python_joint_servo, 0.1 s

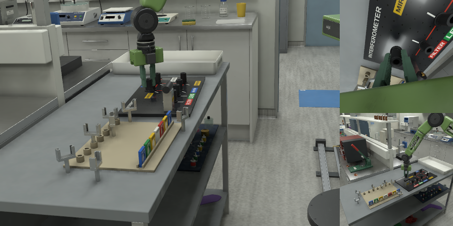R joints -5 57 94 0 28 76, 922 82 84, 0 0 -100, -94 -33 0, 24. Torso joints 849. Base. Camera 1025 1771 546, -10 -94 -32, -99 12 -6
arm.servo_j([-0.095, 0.993, 1.649, 0.004, 0.495, 1.329])
arm.gripper.move(0.024)
torso.move(0.849)
base.move(0.000, 0.000, 0.000)

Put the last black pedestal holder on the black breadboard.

arm.servo_j([-0.034, 0.981, 1.688, -0.013, 0.470, 1.301])
arm.gripper.move(0.016)
